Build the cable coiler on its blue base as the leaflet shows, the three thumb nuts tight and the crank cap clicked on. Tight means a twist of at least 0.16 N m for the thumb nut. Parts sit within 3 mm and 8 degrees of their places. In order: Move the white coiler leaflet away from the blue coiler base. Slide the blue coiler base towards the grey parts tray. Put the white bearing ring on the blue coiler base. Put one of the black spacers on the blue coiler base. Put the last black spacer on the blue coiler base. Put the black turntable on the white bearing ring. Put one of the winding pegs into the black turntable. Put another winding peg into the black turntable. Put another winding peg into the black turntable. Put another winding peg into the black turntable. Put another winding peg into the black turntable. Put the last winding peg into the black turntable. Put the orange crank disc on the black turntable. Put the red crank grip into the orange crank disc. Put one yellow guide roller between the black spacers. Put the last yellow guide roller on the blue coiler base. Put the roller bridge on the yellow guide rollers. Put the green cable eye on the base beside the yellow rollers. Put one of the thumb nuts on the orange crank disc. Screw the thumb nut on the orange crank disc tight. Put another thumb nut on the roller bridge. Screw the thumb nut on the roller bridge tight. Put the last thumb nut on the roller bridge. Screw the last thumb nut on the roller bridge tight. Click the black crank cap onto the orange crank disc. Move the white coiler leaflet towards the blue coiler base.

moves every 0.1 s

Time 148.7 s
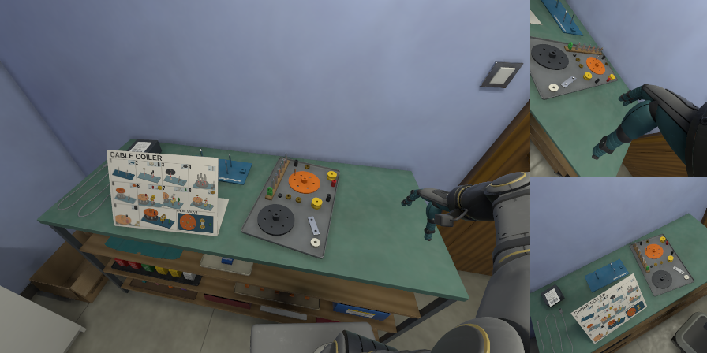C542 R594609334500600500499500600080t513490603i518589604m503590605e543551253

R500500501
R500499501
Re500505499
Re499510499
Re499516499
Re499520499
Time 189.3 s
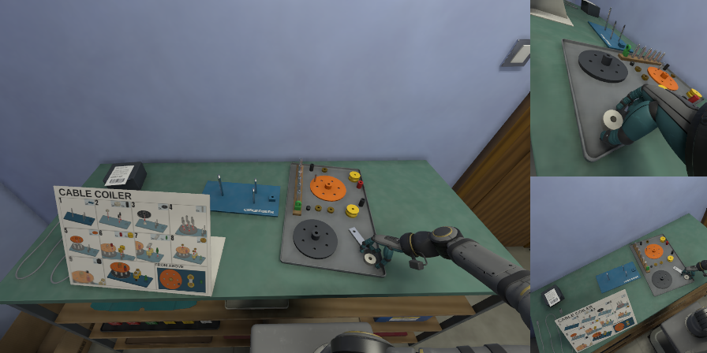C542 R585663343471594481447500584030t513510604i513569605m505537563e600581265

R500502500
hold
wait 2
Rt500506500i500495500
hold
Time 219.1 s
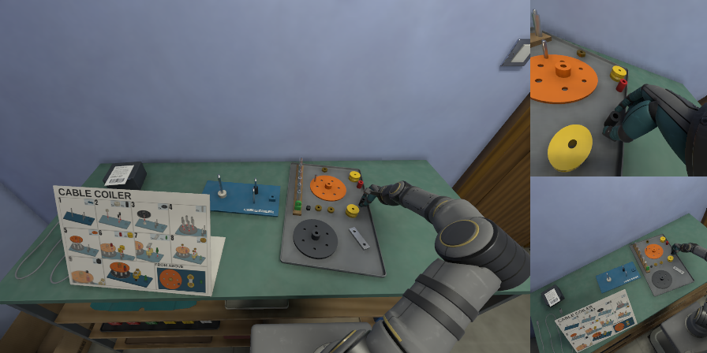C543 R597666390469594513541500591019t513518604i513561605m505537562e585584292

Rt500503500i500498500
Rt500505500i500496500
R500500500
Rt500504500i500496500
Rt500504500i500496500
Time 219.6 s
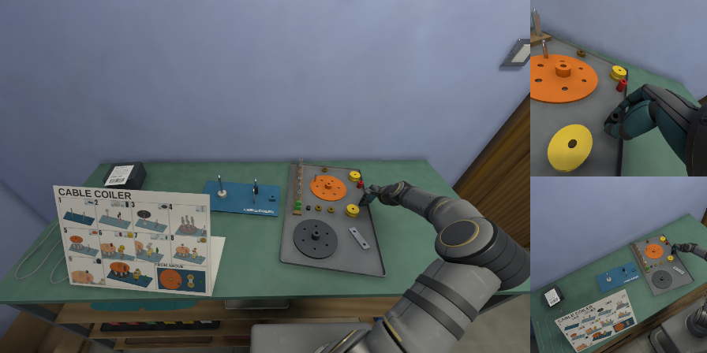C543 R597666390469594513541500591012t513522604i513557605m505537562e585584292

Rt500504500
Ri500496500
Rt499504500i500496500
Rt499504500i500496500
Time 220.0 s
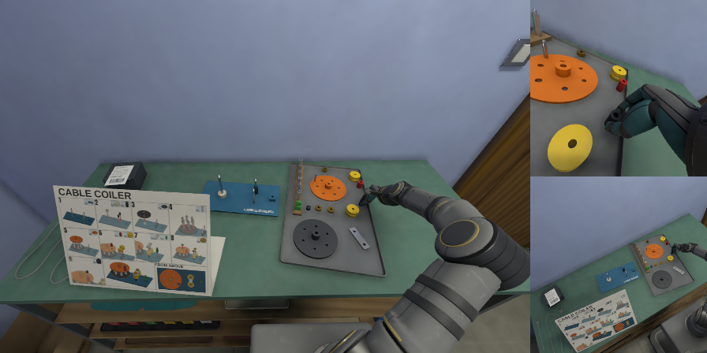C543 R597666390469594513541500591007t513525605i513554605m505537562e585584292

Rt500503499i500498499
Rt501507498i501494498m500500498
Rt501510497i501490497m500500497
R500499500
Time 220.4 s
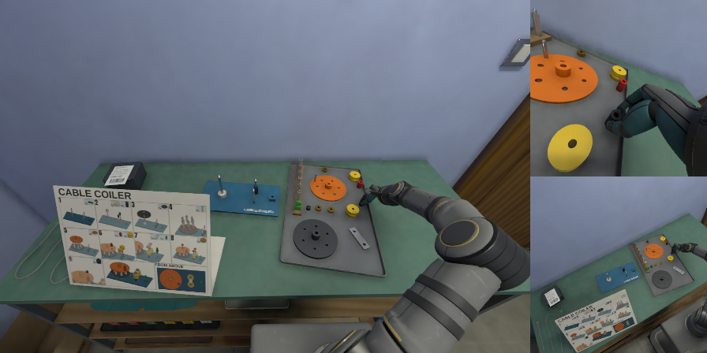C543 R597666390469594513541500591005t513527604i513552605m505537560e585584292

R500495500t501510497i502490497m500500497
R499489500t501511497m500500497
R491480503500501499500
R480472505500502499500m500500497
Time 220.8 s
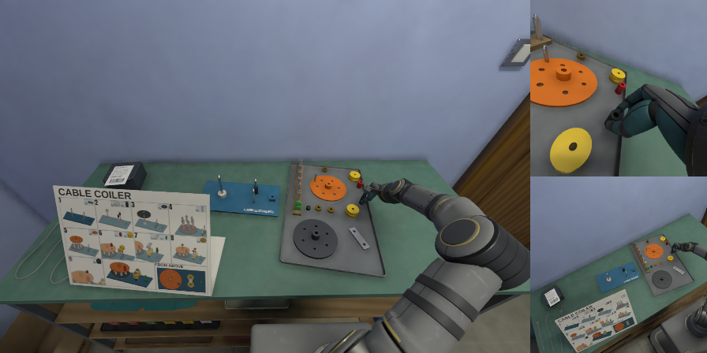C543 R596662390469594514541500591004t513527604i514552605m505537557e584583292

R464469509500503500500
R451468510500504500500
R441470511500505500500m500500498
R436471511500505500500
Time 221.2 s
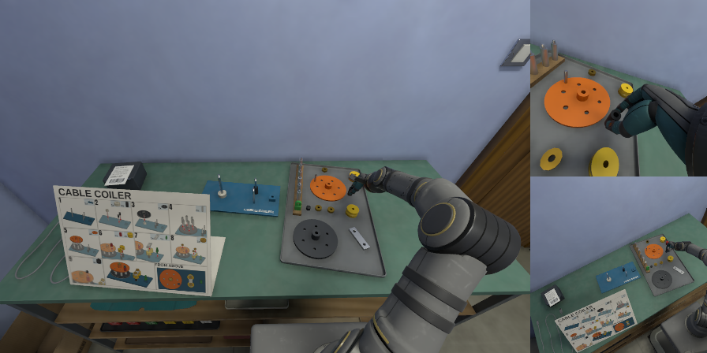C543 R581653393470594515545500589004t513527604i514552605m506537555e574574293

R434473509500505500500
R434474508500505500500m500501498
R433475506500506500500
R432477505500506500500
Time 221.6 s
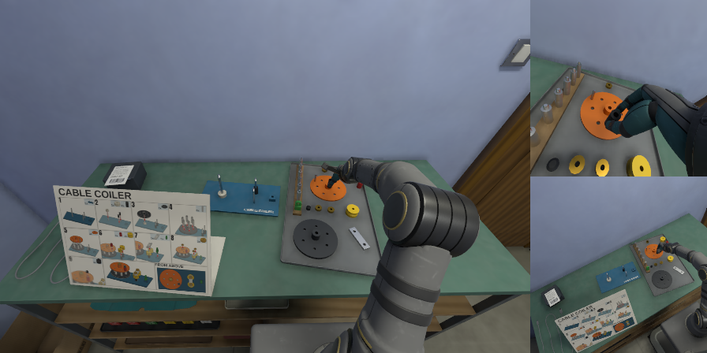C543 R561645396471594517550500587005t513527604i514552605m506538553e557566295

R431478504500506500500
R431479502500506500500
R430480501500507500500
R430481499501507500500
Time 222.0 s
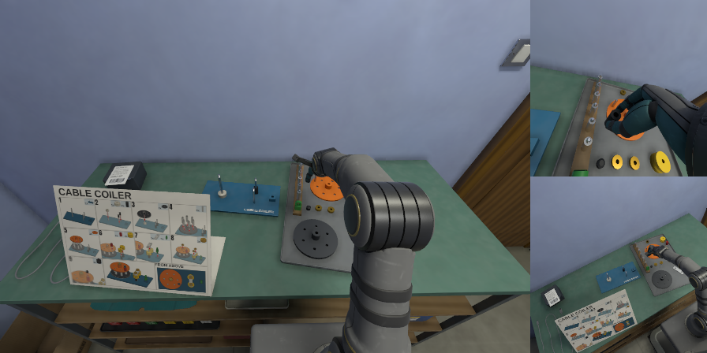C543 R539639397472594518556500583005t513527604i514552605m506538552e541563294

R429483497501508500500e463498492
R429486496500508500500e466500494
R429489494500509500500e467503496
R430492493500510500500
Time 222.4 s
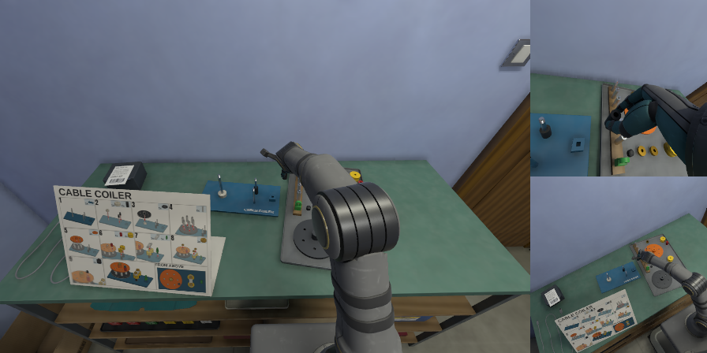C542 R519630404473594520560500580005t513527604i514552605m506538552e531557300

R430498490500512500500
R432503489501514500500
R441512489501516500500
R454518490501516500500
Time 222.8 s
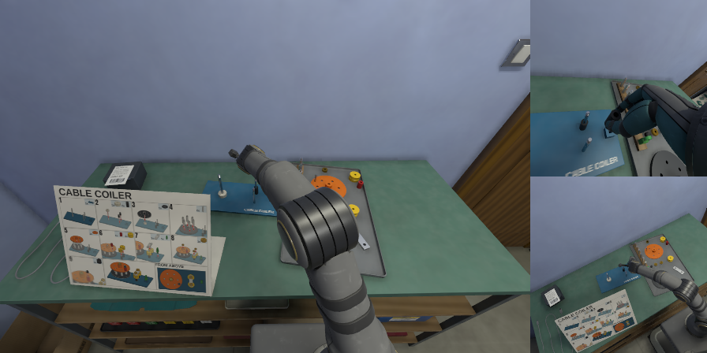C542 R496627390477594525573500568005t513527604i514552605m506538552e518557290

R471519493500513500500
R485516496500510500500
R494510498
hold
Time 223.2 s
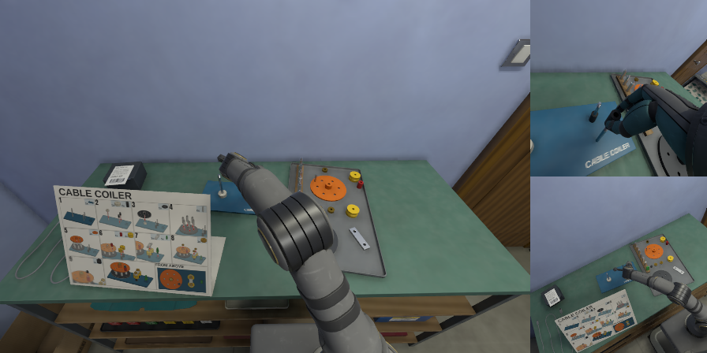C542 R490632389480594527580500560005t513527604i514552605m506538552e512561291

hold
hold
hold
Rt502510497
R502500500
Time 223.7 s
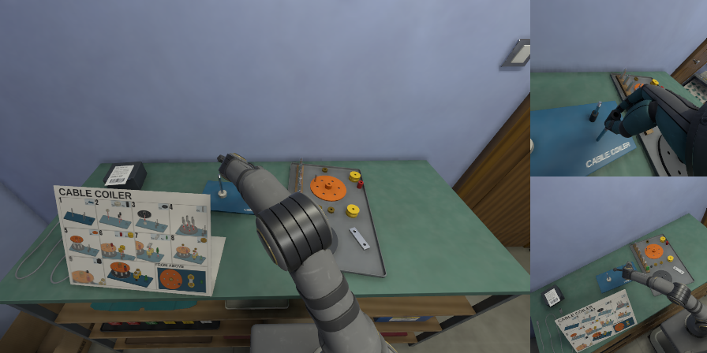C542 R490632389480594527580500560005t514527604i514552605m506538552e511562292

hold
R502500500
R502500501
hold
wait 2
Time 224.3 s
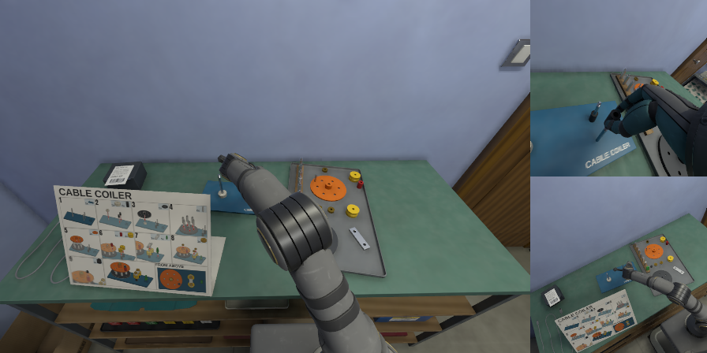C542 R490632389480594527580500560005t515527604i514552605m506538552e511562292

hold
R501500499
R500501498500500499500
R500502498
R500504499
R501505499
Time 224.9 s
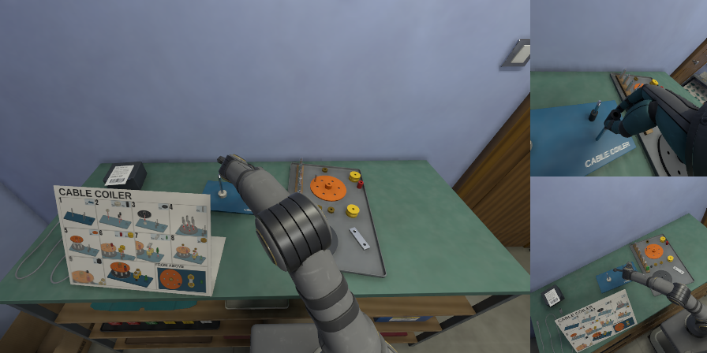C542 R490633389481594527580499560005t515527604i514552605m506538552e511562291

R501506500
R501506500
R501506500
R501505500
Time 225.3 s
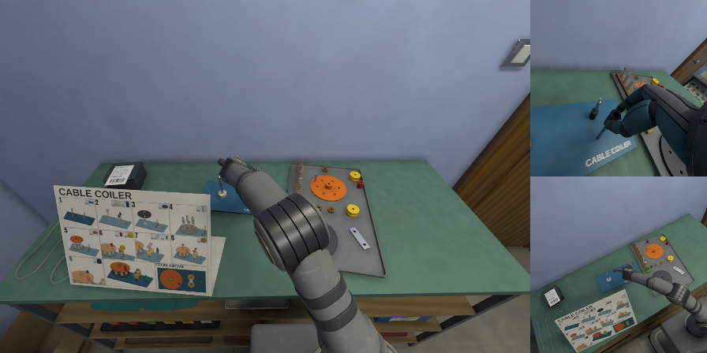C542 R490635388481594527580499560005t515527604i514552605m506538552e510562292

hold
hold
hold
hold
R501504500
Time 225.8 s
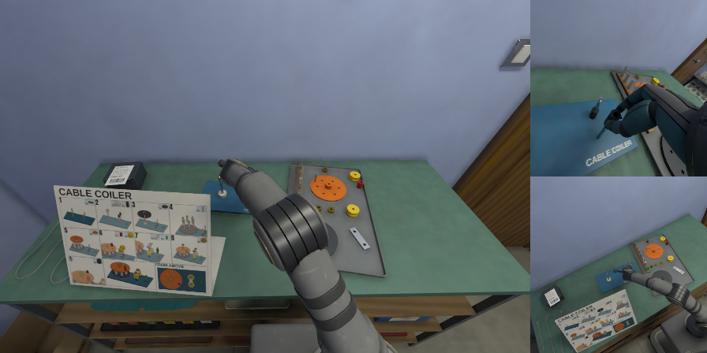C542 R490636388481594527580499560005t515527604i514552605m506538552e510563292

R501510500
R501520500
R501530500
R501537500t500511496
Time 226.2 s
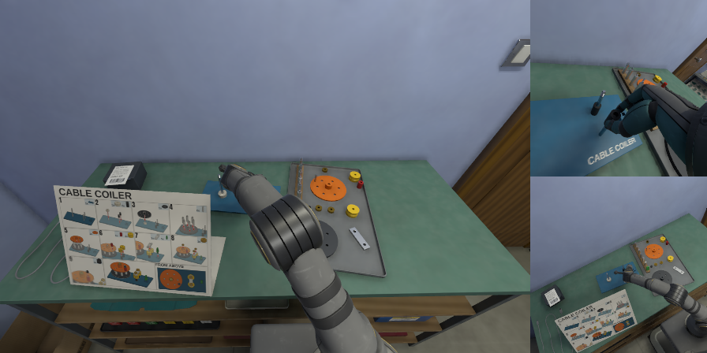C542 R490642388481594527580499560005t515527604i514552605m506538552e509564293

R501539500
R501534500
R501527500
R501518500
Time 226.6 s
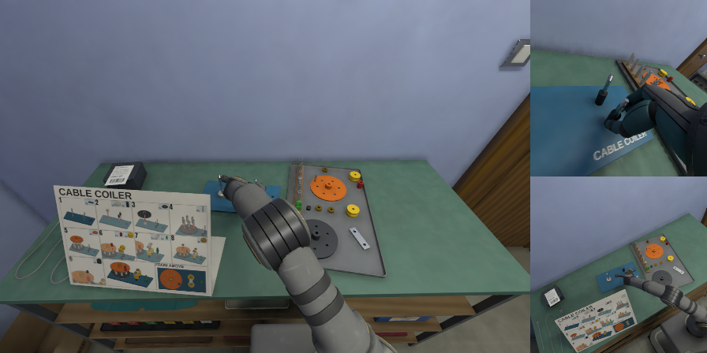C542 R490652388481594527580499560005t514528604i514552605m506538552e505569295

R501512500
hold
Rt499510497
hold
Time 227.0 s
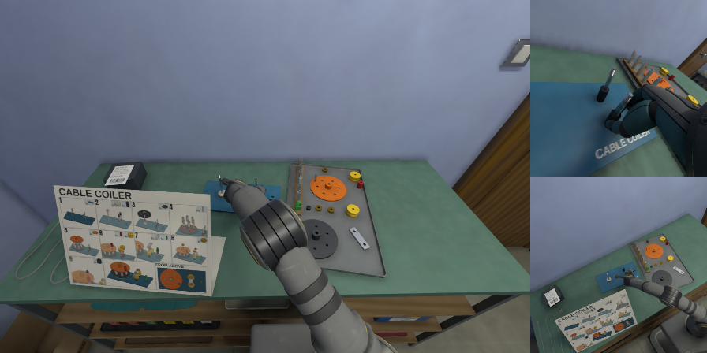C542 R490655388481594527580499560005t514528604i514552605m506538552e505570296

hold
Rt500505499i500495499
Rt501500500i500500501
Rt500499500i500501500
Rt500499500i500501500
Rt500498499i500502499
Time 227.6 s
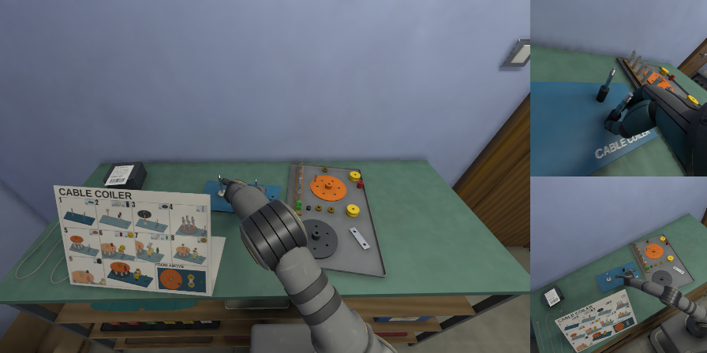C542 R490655388481594527580499560008t514526604i513554605m506538552e505570296

Rt500497500i500503500
Rt499490500i500509500m500499504
Rt499488500i500510500m500498506
Rt499490500i500508500m500499507
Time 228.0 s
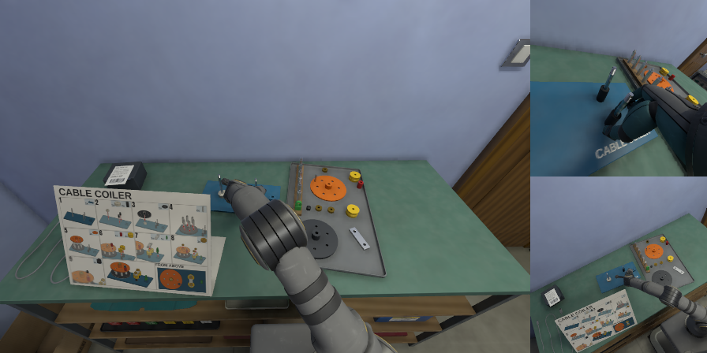C542 R490655388481594527580499560018t514518604i513561605m506537556e504570296

Rm500500505
Rm500500504
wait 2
R501499500m500500501
R501496500
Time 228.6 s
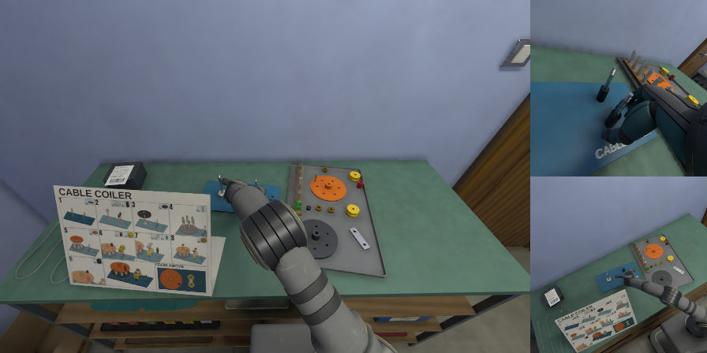C542 R490655388481594527580499560025t513513604i513565605m506536562e504570296

R501491500
R501481500
R501468500
R501457500500502500500
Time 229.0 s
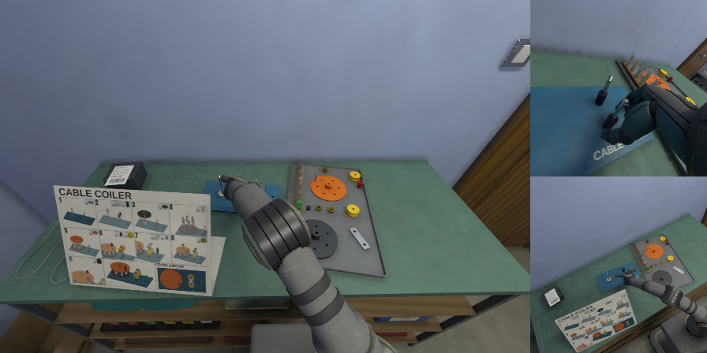C542 R490652388481594527580499560025t513513604i513565605m506536562e506568295

R502449499500504500500
R508452496500509500500
R517463490500515500500
R530477484500520500500
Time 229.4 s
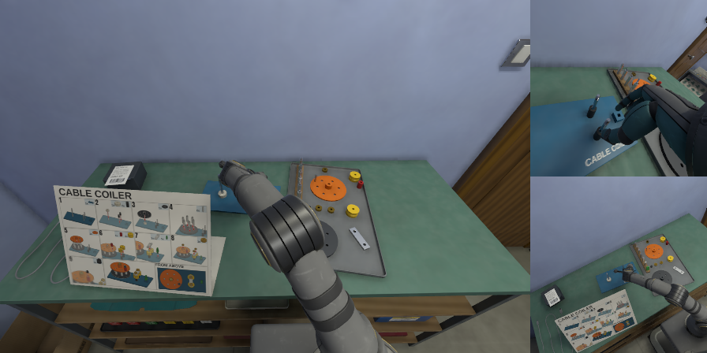C542 R492636387483594529585499553025t513513604i513565605m506536562e509563291

R542488478500523500500
R551496474500524500500
R558502470500523500500
R561506466500522500500
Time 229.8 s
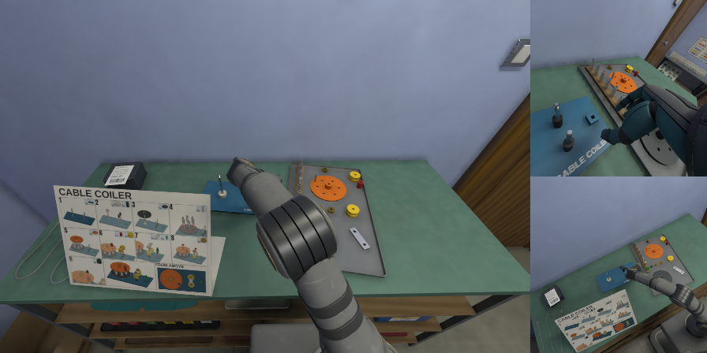C542 R506633380490594533595499531025t513513604i513565605m506536562e512558287

R561509462500521500500
R558511458499521500500
R555513454499520500500
R550515450499520500500
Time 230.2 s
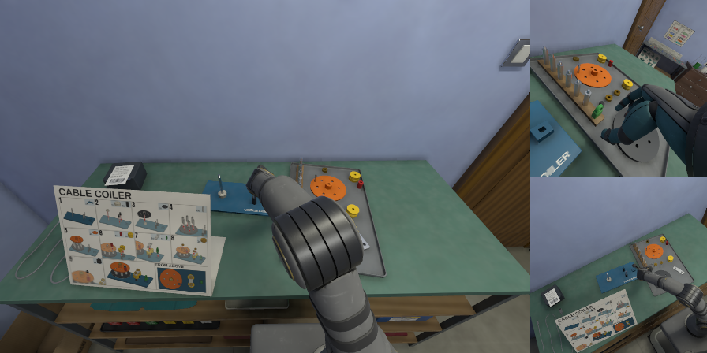C542 R524636368497594534600499510025t513513604i513565605m506536562e517553282

R546517447500520500500
R539518448500520500500
R531518455500519500500
R521516466500516500500
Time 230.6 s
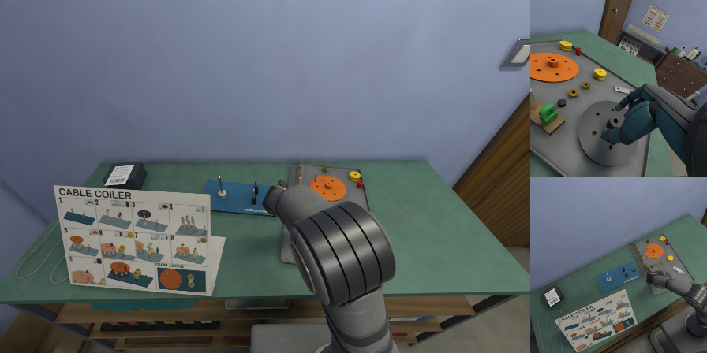C542 R538642352504594534599500489025t513513604i513565605m506536562e521549277

R512513479499512500500
R506509489499508500500
hold
hold
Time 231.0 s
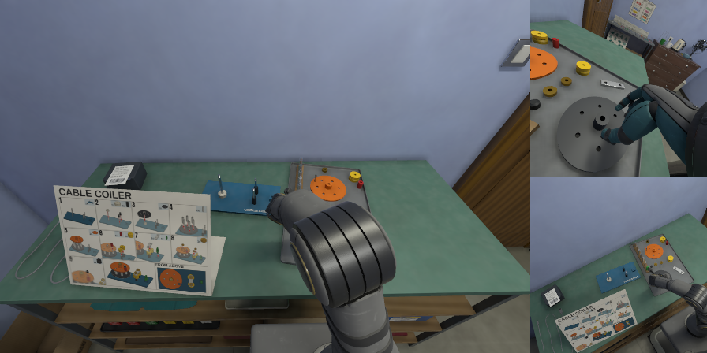C542 R541645347508594533598500478025t513513604i513565605m506536562e521550277

R501500500500501500500
hold
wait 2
R502502502
R503505503
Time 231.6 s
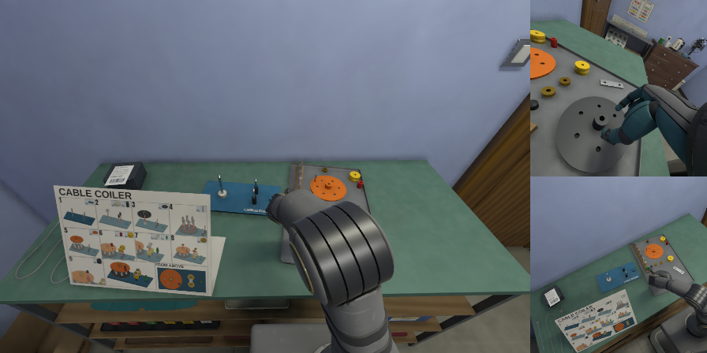C542 R541645347508594533597500477025t513513604i513565605m506536562e521550278

R506510507
R508515509500500501500
R509520510e493510517
R508522508
